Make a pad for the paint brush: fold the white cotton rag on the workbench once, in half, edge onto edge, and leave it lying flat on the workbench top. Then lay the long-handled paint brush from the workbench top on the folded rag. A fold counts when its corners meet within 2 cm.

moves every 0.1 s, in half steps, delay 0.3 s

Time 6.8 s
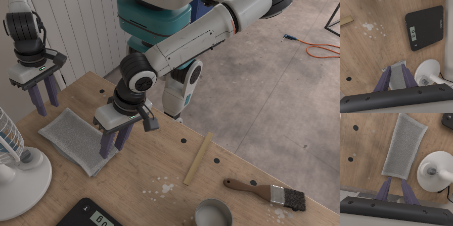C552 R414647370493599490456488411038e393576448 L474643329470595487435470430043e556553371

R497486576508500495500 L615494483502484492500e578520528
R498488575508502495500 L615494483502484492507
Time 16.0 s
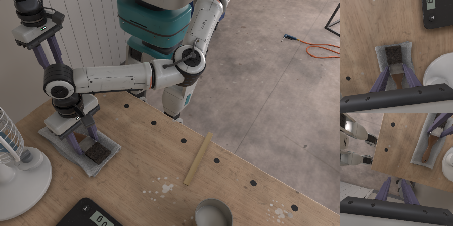C552 R412640401500600500456500410038e375571467 L445662344500600500441500419064e516602368

L500496500500500500506
L500490500
L501476502
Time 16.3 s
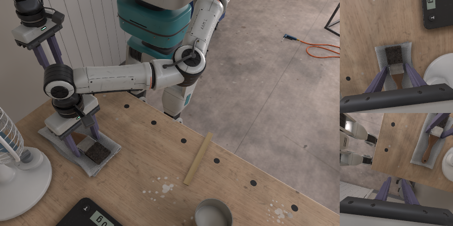C552 R412640401500600500456500410038e375571467 L445663344500600500441500419066e516602368

L503456501
L509436503
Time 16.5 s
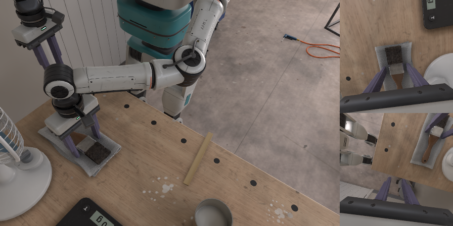C552 R412640401500600500456500410038e375571467 L445662344500600500441500419072e516602368

L523424509
L540424514e541462483
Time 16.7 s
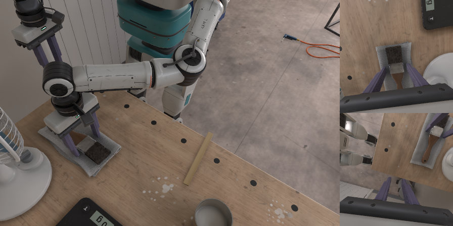C552 R412640401500600500456500410038e375571467 L446659344500600500441500419072e516600368

L559434521e565450479
L568450525e576446482
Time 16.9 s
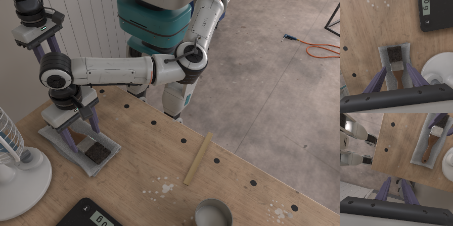C552 R412640401500600500456500410038e375571467 L447651344500600500441500419072e518597367

Re500500500 L568466528e576452489
L557478525e562464493
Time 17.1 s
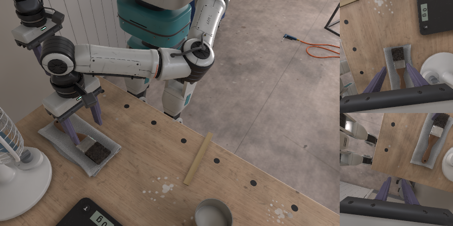C552 R412640401500600500456500410038e375571467 L452643346500600500441499419072e525591364

L541486516e544484498
L523492509
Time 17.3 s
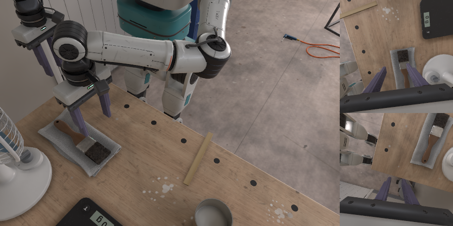C552 R412640401500600500456500410038e375571467 L460638349500600499441499419072e534586363

hold
hold
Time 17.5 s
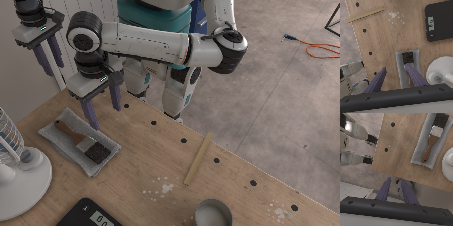C552 R412640401500600500456500410038e375571467 L466635352500600499441499419072e539584363

L500500500
hold
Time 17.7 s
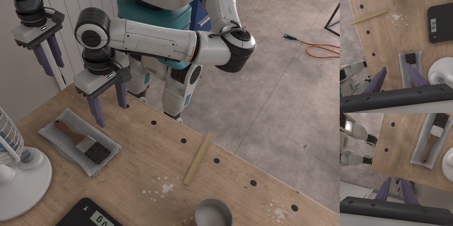C552 R412640401500600500456500410038e375571467 L467635353500600500441500419072e540584363

hold
hold
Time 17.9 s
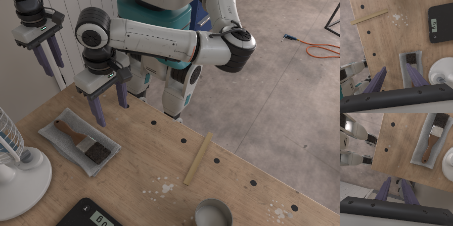C552 R412640401500600500456500410038e375571467 L467635352500600500441500419072e540584363

hold
hold
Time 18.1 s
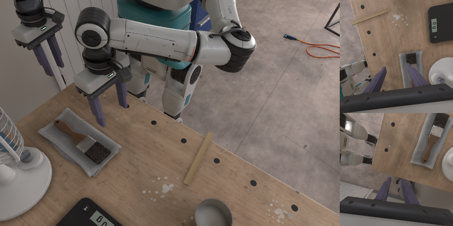C552 R412640401500600500456500410038e375571467 L467635353500600500441500419072e540584363

hold
hold
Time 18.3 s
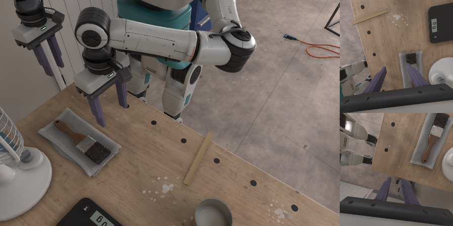C552 R412640401500600500456500410038e375571467 L467635352500600500441500419072e540584363

hold
hold
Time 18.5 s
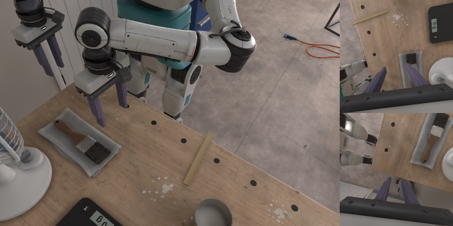C552 R412640401500600500456500410038e375571467 L467635352500600500441500419072e540584363

done
